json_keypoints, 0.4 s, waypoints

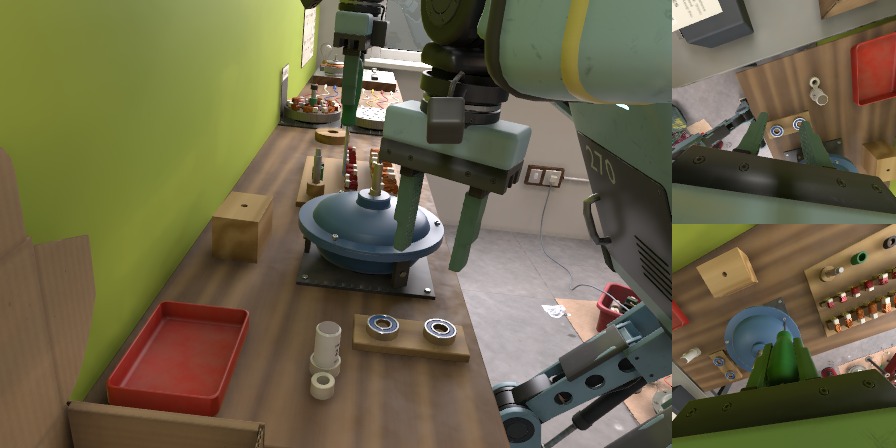R 492 -123 240, 0 1 -100, -17 -98 -1, 27. L 401 268 183, 1 0 -100, 87 -50 1, 45. Base. Camera 484 689 387, 1 -91 -42, -99 -5 9
{"right": {"points": [491.6, -123.9, 360.3, 496.0, -100.2, 240.5, 487.9, -146.3, 240.2]}, "left": {"points": [398.8, 268.4, 303.0, 428.5, 251.6, 183.5, 372.6, 284.1, 182.5]}, "base": [0.0, 0.0, 0.000]}

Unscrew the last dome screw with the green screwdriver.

{"right": {"points": [491.6, -125.6, 360.2, 500.0, -120.0, 240.2, 482.8, -130.2, 240.2]}, "left": {"points": [399.0, 268.4, 303.2, 428.7, 251.6, 183.7, 372.8, 284.2, 182.8]}}
